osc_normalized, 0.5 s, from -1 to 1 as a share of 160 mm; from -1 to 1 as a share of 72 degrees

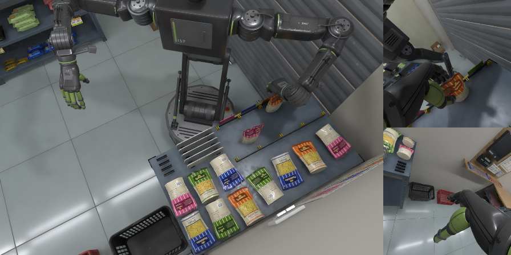R 401 -379 245, -1 1 -100, 98 19 -1, 96, tips 15 -12 123, 21 106 124, 4 106 125, -13 107 122, -28 104 102. L 178 404 126, -7 8 -99, 86 51 -2, 47, tips 15 -15 124, 20 -78 125, 4 -77 125, -13 -77 122, -27 -79 110. Base. Camera 826 202 1170, -37 -12 -92, -22 97 -4

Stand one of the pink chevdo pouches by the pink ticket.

[0.000, 0.000, 0.000, 0.000, 0.000, 0.000, -1.00, 0.000, 0.000, 0.000, 0.000, 0.000, 0.000, 0.000, 0.000, 0.000, 0.000, 0.000, 0.000, 0.000, 0.000, 0.000, 0.011, -0.010, 0.314, 0.000, -0.003, 0.014, 0.04, 0.000, 0.000, 0.000, 0.000, 0.000, 0.000, 0.000, 0.000, 0.000, 0.000, 0.000, 0.000, 0.000, 0.000, 0.000, 0.000, 0.000, 0.000]
